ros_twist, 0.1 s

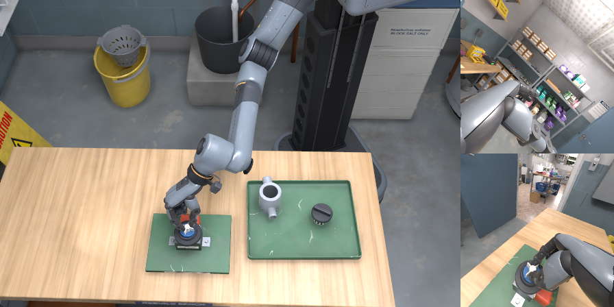R 415 -714 102, 38 -1 -92, -24 -97 -8, 0, tips 17 33 123, 24 55 124, 6 45 64, -14 43 56. L 562 24 496, 25 -96 -12, -97 -25 -2, 96, tips 17 13 122, 29 -106 123, 6 -107 125, -18 -107 121. Base. Camera 1009 -779 1222, -55 18 -81, 34 94 -2

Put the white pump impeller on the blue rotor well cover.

right_twist: {linear: {x: -0.002, y: -0.008, z: 0.002}, angular: {x: 0.00, y: 0.00, z: 0.00}}
right_gripper: {position: 0.000}
right_thumb: {thumb_x: -0.020, thumb_y: -0.081, thumb_z: 0.020}
right_index: {index_x: 0.010, index_y: 0.081, index_z: 0.030}
right_middle: {middle_x: 0.000, middle_y: 0.000, middle_z: 0.000}
right_ring: {ring_x: 0.000, ring_y: 0.000, ring_z: 0.000}
left_twist: {linear: {x: 0.000, y: 0.000, z: 0.000}, angular: {x: 0.00, y: 0.00, z: 0.00}}
left_gripper: {position: 0.096}
left_thumb: {thumb_x: 0.000, thumb_y: 0.000, thumb_z: 0.000}
left_index: {index_x: 0.000, index_y: 0.000, index_z: 0.000}
left_middle: {middle_x: 0.000, middle_y: 0.000, middle_z: 0.000}
left_ring: {ring_x: 0.000, ring_y: 0.000, ring_z: 0.000}
cmd_vel: {linear: {x: 0.000, y: 0.000}, angular: {z: 0.00}}
